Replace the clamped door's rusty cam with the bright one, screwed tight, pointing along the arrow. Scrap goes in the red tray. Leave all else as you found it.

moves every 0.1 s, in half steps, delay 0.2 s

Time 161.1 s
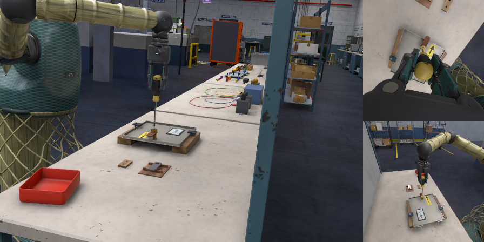C514 R481546598499600497405500531031e374482548

R499500502500608500500
R500498500498608499500e498474510
R499498502498606499500
R499500502500608500500e496476509
R499498502500608500500
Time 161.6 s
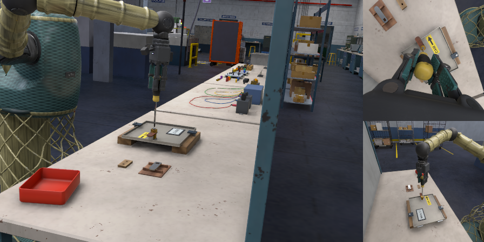C514 R481546599497600499476500597031e373475551

R500500500500608500500e493474510
R500498500500608500500
R499498502500610500500e492470514
R501496503500608500500e492470514
R499498502498608499500
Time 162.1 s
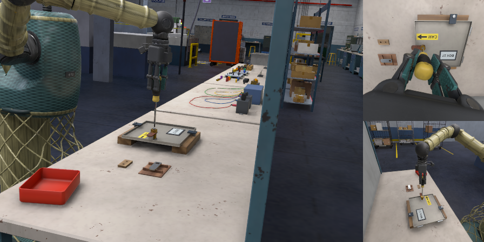C514 R481546599498600503570500572031e371467555

R499500502498608499500e493460521
R499498502500604500500
R499498502500596500500e496464523
R502498501500564500500
R500500500500526500500
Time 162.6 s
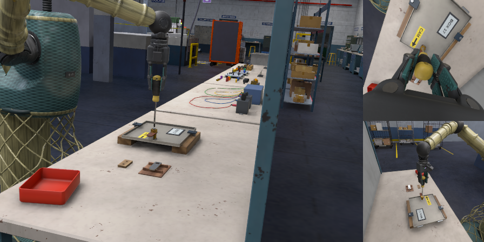C514 R481546599501600504598500481031e370457560

R500500500
hold
hold
R501502503
R502508501
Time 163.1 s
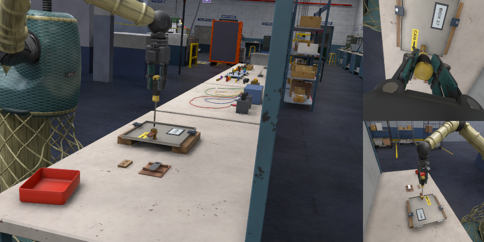C514 R481546599502600503592500461031e370456561

R500512500
R500512500500498500500
R500508500500468500500e503520488
R500504500500428500500e504536477
R500504500500404500500
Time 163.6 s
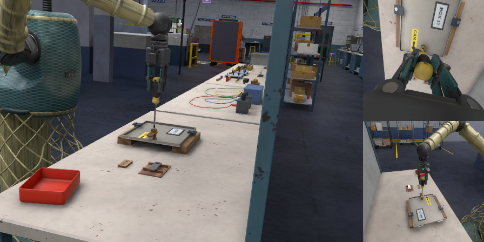C514 R481548599501600503593500464031e371458560

R501504498503396499500e503544473
R500504500501392498500
R500504500501390498500e505542478
R500504500503390499500
R501504498503390499500e506540481
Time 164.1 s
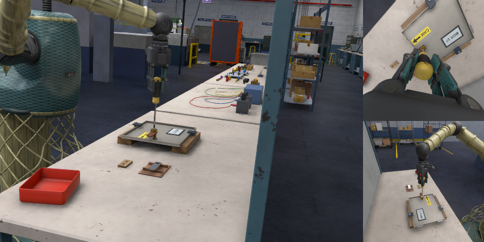C514 R481548599498600503586500552031e372468555

R500506500503390499500e506540481
R502506501503388499500
R502506501503390499500e504532486
R502506501503390499500e503538484
R502506501503390499500
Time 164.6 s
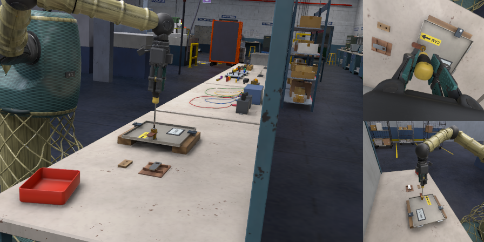C514 R481548599496600500500500600031e374476552

R500506500503390499500e499530487
R500506500503390499500
R502506501503392499500e498530486
R502506501502394501500e499532487
R502506501502396501500
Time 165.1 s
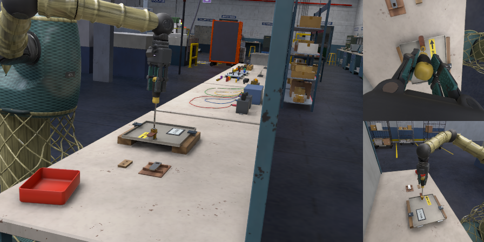C514 R481548599498600496415500552031e374482549

R500506500502394501500e495528487
R500506500503394499500
R500506500502396501500e495528487
R500506500502396501500
R502506501502396501500e497530488
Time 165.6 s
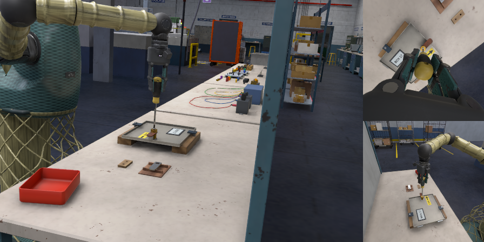C514 R481548599501600496409500459031e373488546

R501506503502400501500
R500506500502430501500
R500506500502470501500
R500506500500492500500
hold
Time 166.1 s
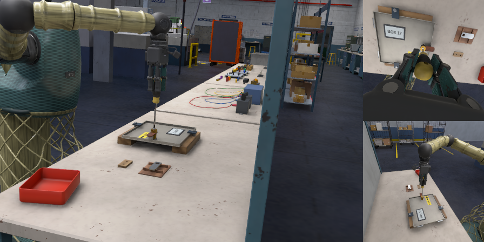C514 R481548599503600498464500407031e372492544

hold
R500498500
R500488500500502500500e500502500
R502486501500530500500e501496503
R500492500500568500500e502486505
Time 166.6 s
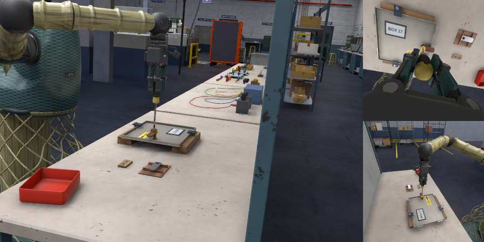C514 R481547599503600498465500406031e372492544

R499496502500592500500e503478508
R499498502500600500500
R500500500500602500500e504478511
R500498500498602499500
R500500500498604499500e504478511
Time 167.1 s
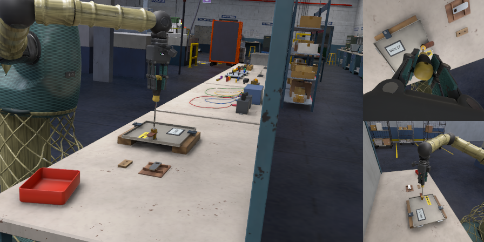C514 R481546599501600497408500461031e373487546

R499496502500604500500e503482508
R499500502500604500500
R500498500500604500500e502478510
R499498502500606500500
R499500502500608500500e500478511
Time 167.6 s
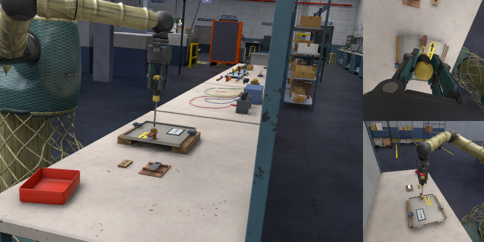C514 R481546598498600497416500554031e374481549

R500498500498608499500e498478510
R500500500500608500500
R499498502500610500500e496476509
R499498502500608500500
R499500502500608500500e492470512
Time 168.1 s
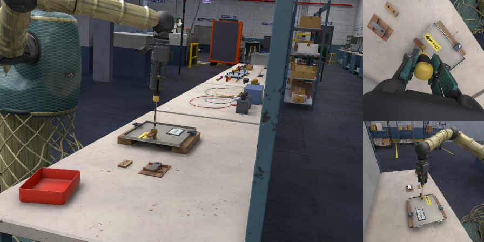C514 R481546599496600501502499600031e373474552

R499498502498608499500e492470512
R499498502498608499500
R499498502500608500500e493466516
R499498502500606500500e493468516
R500500500500608500500e494464519
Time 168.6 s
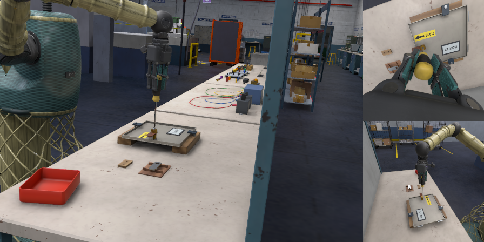C514 R481546599499600503586500551031e371465556

R502498501500606500500e494460524
R501498503500600500500e495460526
R499498502498572499500
R500498500498534499500
hold
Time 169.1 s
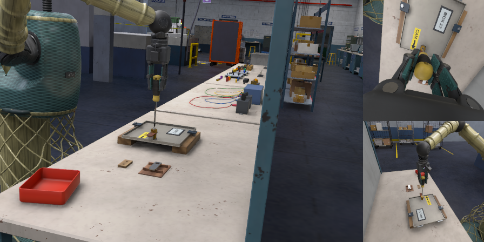C514 R481546599502600503593500465031e370456562

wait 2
R499498502
hold
R499504502
R499508502
R499512502e503510493
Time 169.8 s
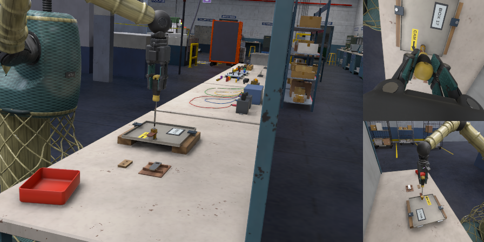C514 R481546599502600503592499461031e370455562

R499510502500492500500
R500506500500456500500
R500504500502420501500e503538475
R500504500502400501500
R499504497502394501500e503546473
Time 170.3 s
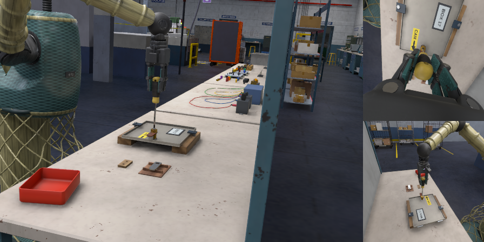C514 R481548599501600503598499482031e371459559

R498504499503390499500
R500504500503390499500e506544476
R500504500502390501500
R501504498502390501500e506538481
R500504500503390499500
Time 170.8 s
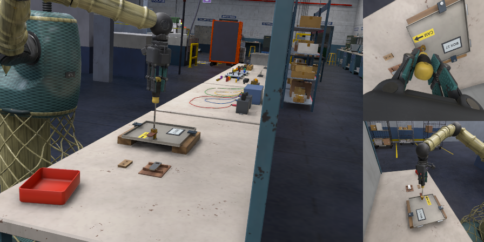C514 R481548599497600502568500573031e372469554

R500504500503390499500e505536485
R502504501502390501500
R503504499502392501500e504534486
R502504501502392501500
R500504500503390499500e500532485
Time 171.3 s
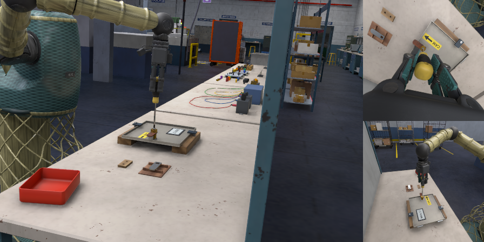C514 R481548599496600499473500596031e374477551

R502504501503390499500
R502504501504394502500e499532487
R502504501502394501500
R501504503502394501500e497528488
R499504502502394501500
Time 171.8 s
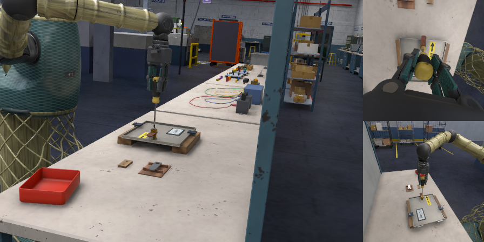C514 R481548599498600496405499530031e374484548

R500504500502394501500e495528487
R500504500504396502500
R502504501504398502500e498526490
R501504503502398501500e498528490
R499504502502406501500
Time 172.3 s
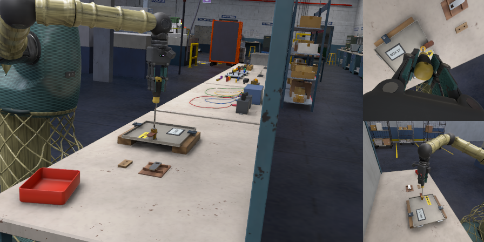C514 R481548599502600497422499438031e373490545

R499504502502442501500
hold
R500504500500496500500
hold
hold
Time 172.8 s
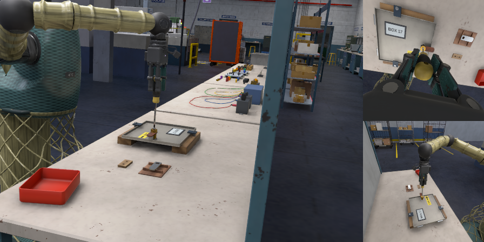C514 R481548599503600498465499406031e372492544

R502496501
R502486501500506500500e502500501
R501486503500540500500e501492503
R499494502500578500500e502484505
R498498499500598500500
